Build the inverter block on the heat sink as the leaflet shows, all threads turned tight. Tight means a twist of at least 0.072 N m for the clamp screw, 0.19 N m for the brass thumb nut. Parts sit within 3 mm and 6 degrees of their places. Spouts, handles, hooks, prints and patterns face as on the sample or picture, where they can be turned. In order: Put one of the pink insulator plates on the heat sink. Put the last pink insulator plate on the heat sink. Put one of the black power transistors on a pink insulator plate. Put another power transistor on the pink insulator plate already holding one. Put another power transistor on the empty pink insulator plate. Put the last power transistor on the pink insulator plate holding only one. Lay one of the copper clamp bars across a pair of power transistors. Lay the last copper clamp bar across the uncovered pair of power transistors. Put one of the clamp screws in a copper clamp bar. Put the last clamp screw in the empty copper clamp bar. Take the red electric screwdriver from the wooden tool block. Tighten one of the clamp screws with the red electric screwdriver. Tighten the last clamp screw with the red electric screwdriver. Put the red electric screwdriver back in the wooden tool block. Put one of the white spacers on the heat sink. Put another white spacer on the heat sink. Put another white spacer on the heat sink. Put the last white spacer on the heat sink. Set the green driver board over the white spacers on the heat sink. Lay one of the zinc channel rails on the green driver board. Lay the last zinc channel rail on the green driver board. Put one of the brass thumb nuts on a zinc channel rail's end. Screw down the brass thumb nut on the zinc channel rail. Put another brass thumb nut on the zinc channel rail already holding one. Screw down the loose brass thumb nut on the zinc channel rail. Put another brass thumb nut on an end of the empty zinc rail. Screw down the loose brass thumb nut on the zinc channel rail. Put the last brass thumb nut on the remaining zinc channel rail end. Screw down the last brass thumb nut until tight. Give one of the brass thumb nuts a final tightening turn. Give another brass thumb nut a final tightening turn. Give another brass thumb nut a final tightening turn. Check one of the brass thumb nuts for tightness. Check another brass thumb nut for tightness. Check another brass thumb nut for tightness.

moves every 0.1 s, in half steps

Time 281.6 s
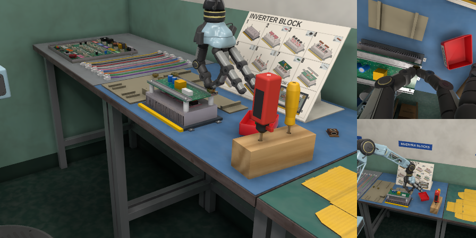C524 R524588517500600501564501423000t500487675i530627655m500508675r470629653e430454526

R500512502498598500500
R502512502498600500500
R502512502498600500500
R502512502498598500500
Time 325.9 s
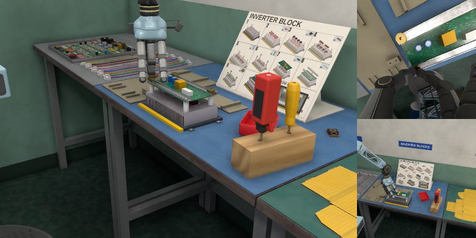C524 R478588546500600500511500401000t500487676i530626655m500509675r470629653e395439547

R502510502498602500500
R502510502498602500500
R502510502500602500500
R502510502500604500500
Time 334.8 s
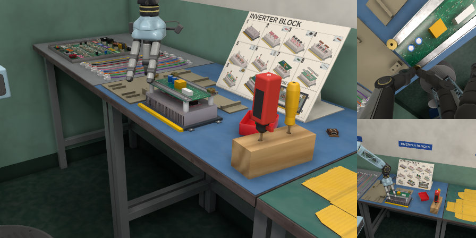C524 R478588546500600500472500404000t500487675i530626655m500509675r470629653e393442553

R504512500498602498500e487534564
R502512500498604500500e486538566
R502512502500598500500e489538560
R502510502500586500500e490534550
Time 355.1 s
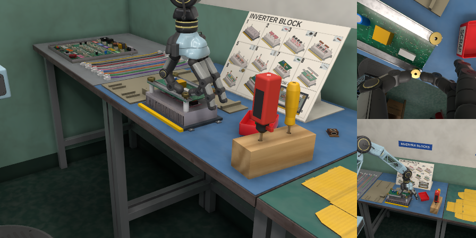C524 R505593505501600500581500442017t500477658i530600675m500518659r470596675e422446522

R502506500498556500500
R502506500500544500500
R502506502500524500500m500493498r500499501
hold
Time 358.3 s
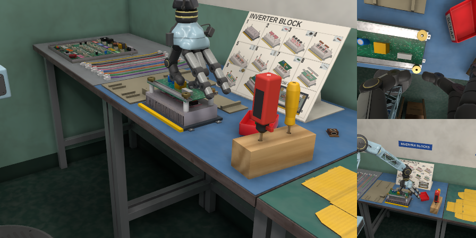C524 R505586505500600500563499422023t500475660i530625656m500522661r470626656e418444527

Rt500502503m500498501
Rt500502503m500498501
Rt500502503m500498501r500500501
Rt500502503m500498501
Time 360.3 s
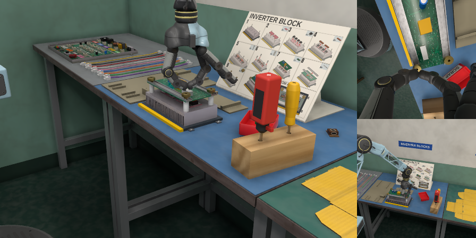C524 R505587505500600500594500534000t500494667i530626656m500514667r470629653e418441513

R500500500502404500500m500498500
R500500498500406500500t500502500m500498501
R500500500500406500500
R500500500500406500500
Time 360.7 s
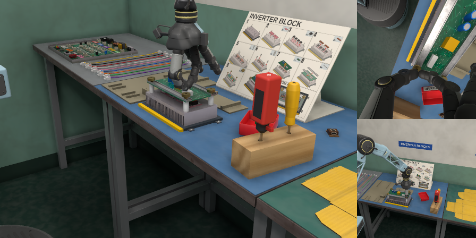C524 R505586505500600500549500587000t500494668i530626656m500514669r470629653e419440504

R500500498502406500500t500502500m500498501
R500500500502404502500t500501501
R500500500500404502500t500499502e503502471
R500500500500406500500t500498503m500498501
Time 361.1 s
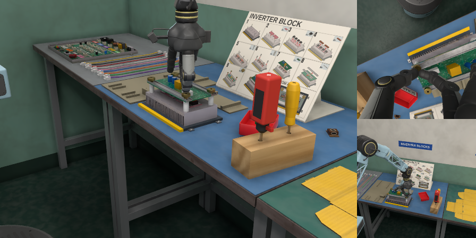C524 R505587505500600500480500598000t500493670i530626656m500514671r470629653e419440497

R498500502500406500500t500498503
R500500498502406500500t500498503m500498501
R500500500502404500500t500497503m500498501
R500500500500404500500m500498500
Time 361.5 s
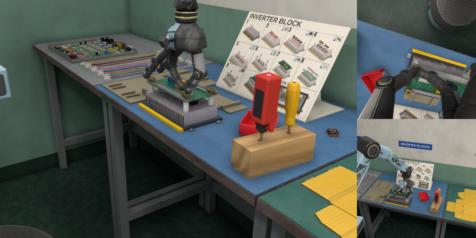C524 R505586505500600500426500567000t500490674i530626656m500513672r470629653e420441489

R500500500500406500500t500497502m500498500
R500500502502412500500m500498500
R500500500502424500500m500498500
R500502500500438500500m500498500
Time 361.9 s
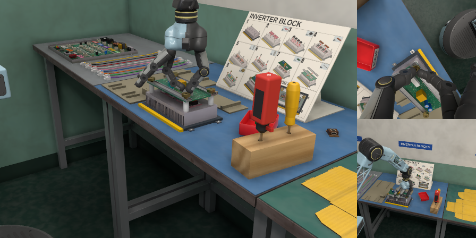C524 R505586505500600500400500503000t500488675i530626656m500511672r470629653e420442481

R500504500500452500500m500498501e509512457
R500508500500470500500m500498500e510514450
R500510496m500498500e508514465
R498512500500508500500t500499501m500498501e507508489
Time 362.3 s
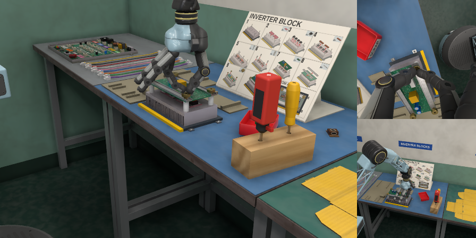C524 R505587505501600500401501484000t500488675i530626656m500509673r470629653e422444473

R498514500500528502500m500498500
R498514500500548502500t500497502m500498500
R498514498500564502500t500497502m500498500
R496514498500580502500
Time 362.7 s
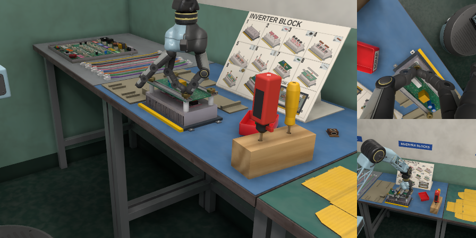C524 R505587505501600500401501514000t500489675i530626656m500509674r470629653e422443476

R498514498500592502500
R498514500498596502500m500498500
R498514498498598502500
R498514498500600502500t500496502
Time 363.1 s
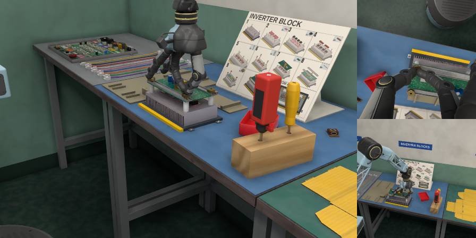C524 R505587505501600500439501580000t500489675i530626656m500509674r470629653e421441485

R498514498500600502500m500498500
R498514500500598502500t500495503
R498514500500598502500t500494503
R498514498500598502500t500494503m500498500
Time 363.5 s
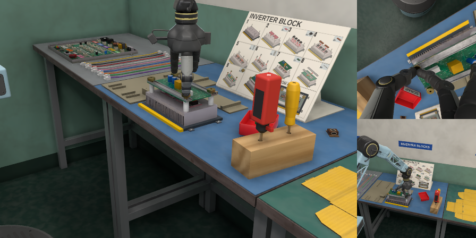C524 R505587505500600500507500600000t500489675i530626656m500509675r470629653e420441493

R498514500500598500500t500493503
R498514500500598500500
R498514498500600500500t500493503
R498514498500600500500m500498501
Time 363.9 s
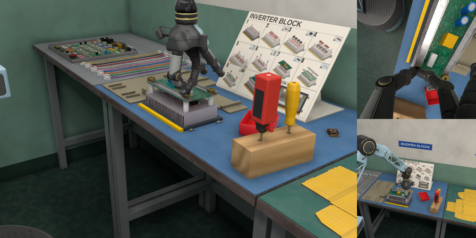C524 R505587505500600499571500570000t500489675i530626656m500509675r470629653e420441501

R498514498500598500500
R498514498500598500500m500499501
R498514498500598500500m500500501
R498514498500600500500t500494503
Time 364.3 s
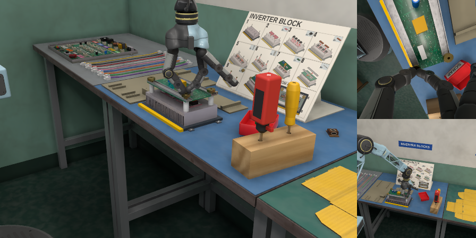C524 R505587505500600500600500507000t500488675i530626656m500508675r470629653e420441509

R498514498500600500500t500495503
R498514498500598500500t500496503
R498514500498598500500
R498514500498598500500
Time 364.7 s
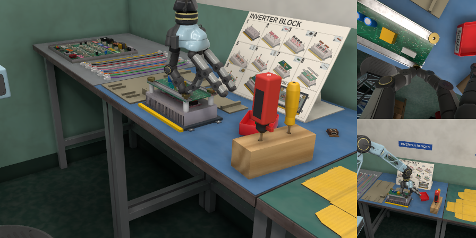C524 R505587505500600500579500439000t500488676i530626656m500508676r470629653e419442517

R498514502498598500500t500496502
R500514502498598500500
R500514502498598500500t500495502
R500514502498598498500
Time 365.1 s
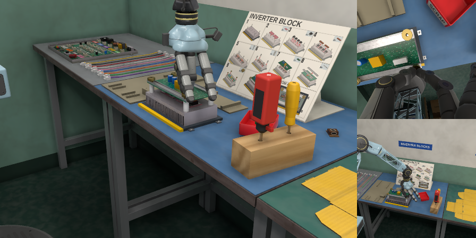C524 R505587505500600501520501402000t500488676i530626656m500508676r470629653e419445526

R500514502498600498500t500495502m500501501
R500514502498600500500
R502514500498598500500e505530560
R502514500498598500500m500501501
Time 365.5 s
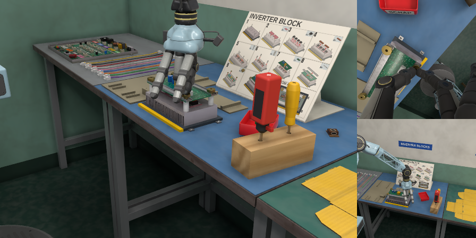C524 R505588505501600501451501413000t500487675i530626656m500508676r470629653e419448536

R502514500498598500500
R502512500498598502500t500497502
R502512498498598502500t500498502
R502514498498596500500t500499502e508546566
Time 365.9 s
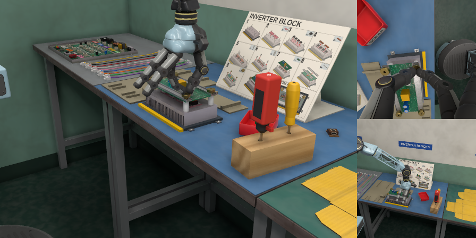C524 R505588505500600501406501467000t500487676i530626656m500508676r470629653e419454546

R502512498498586500500e508548566
R502512498498572502500t500499501
R502514498498556502500
R500514498498538500500t500498501m500500501
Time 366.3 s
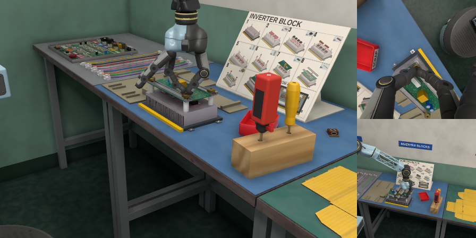C524 R505588505500600500401500514000t500488676i530626656m500509676r470629653e419461556

R500512498498520500500t500497501m500499501
Rm500498500
Rt500496501
hold
R502506496m500498500
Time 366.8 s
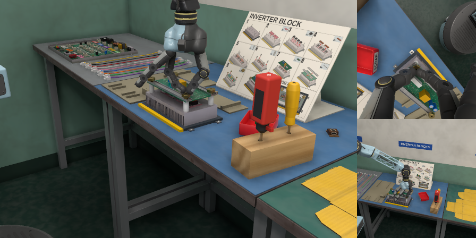C524 R505588505500600500402500518000t500487675i530626656m500508676r470629653e419462558

R502494496
R502486498500494500500t500497502m500500501
R500486500500478500500m500502501
R500492502500460500500
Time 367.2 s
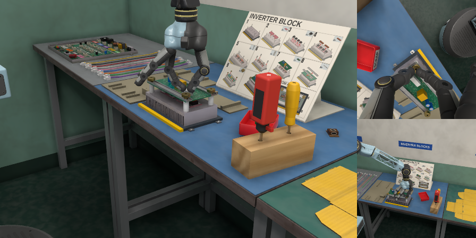C524 R505586505500600500400500507001t500484677i530626656m500508677r470629653e418460556

R502500502500442500500m500502501
R500500502500426500500m500502501
R500498500500414500500
R500500500502406500500m500501501
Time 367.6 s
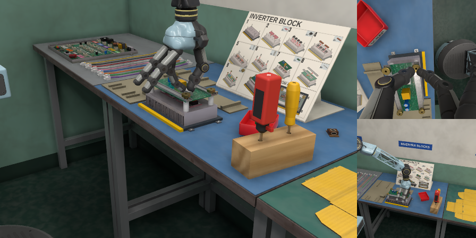C524 R505586505500600500413500452003t500484677i530626656m500510678r470629653e418455549

R500500500502404500500
R500500500500406500500
R498500500500406500500
R500500500500404500500
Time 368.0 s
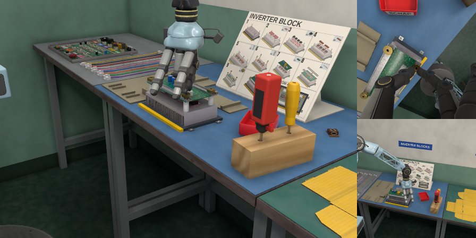C524 R505586505500600500466500406003t500484677i530626656m500511678r470629653e418449538

R500498498502404500500
R500500498502406500500
R500500500500406500500
R500500500500404500500e500488464
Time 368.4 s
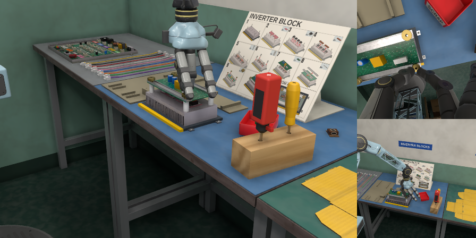C524 R505586505500600500536500407003t500484677i530626656m500511678r470629653e418445528

R500500500502404500500
R500500500502406500500
R500500498500406500500
R498500500500404500500
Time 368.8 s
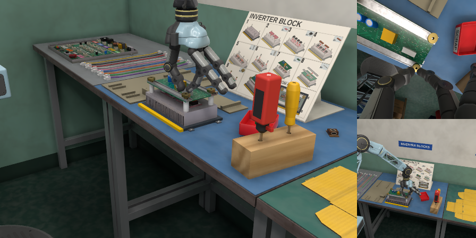C524 R505586505500600499589500454003t500484677i530626656m500511678r470629653e418442520

R498500500502404500500
R500500498502406500500
R500500500500406500500
R500500502500404500500
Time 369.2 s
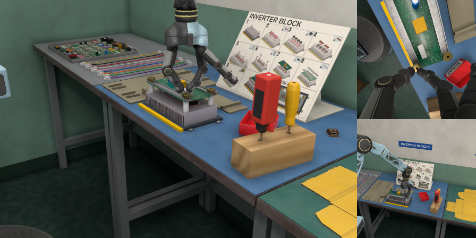C524 R505586505500600500597500523003t500484677i530626656m500511678r470629653e418440511

R500500502500404500500
R500500500500404500500
R500500498500406502500
R500500498502406502500
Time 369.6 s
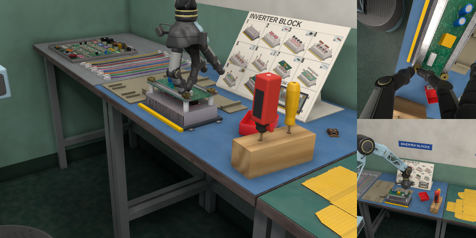C524 R505586505500600499558501582003t500484677i530626656m500511678r470629653e418440503

R500500498502406500500
R500500500502404500500
R498500500500404500500
R500500500500404500500
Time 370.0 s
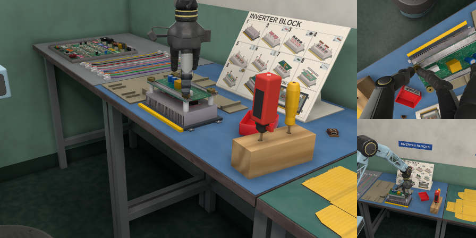C524 R505586505500600500490500599003t500484677i530626656m500511678r470629653e419440495

R500500500500406500500
R500500500502406500500
R500500500502404500500
R500500500500404500500e502504470
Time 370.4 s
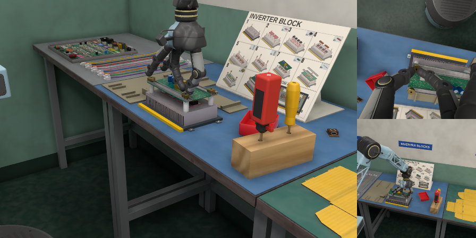C524 R505586505500600500427500568003t500484677i530626656m500511678r470629653e419440487

R500500500500406500500
R500500502500408500500
R500500498500416500500
R500502500502426500500
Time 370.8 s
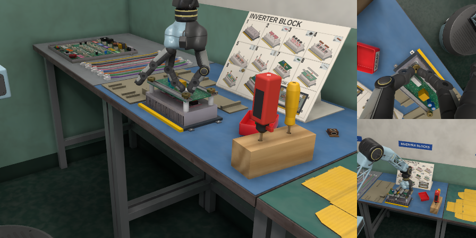C524 R505586505500600500400500509003t500484677i530626656m500511678r470629653e420442480

R500508500502444502500
R500512500500462500500e512516462
R500514502500480500500e512514464
R498514502500498500500e511514475
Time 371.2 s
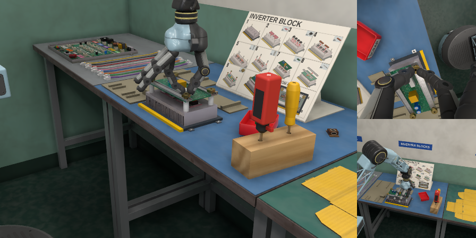C524 R505587505500600500401500484003t500484677i530626656m500510677r470629653e422444473

R500516502500520500500e509510487
R500516502500540500500
R502516502500558500500
R502516502500574500500
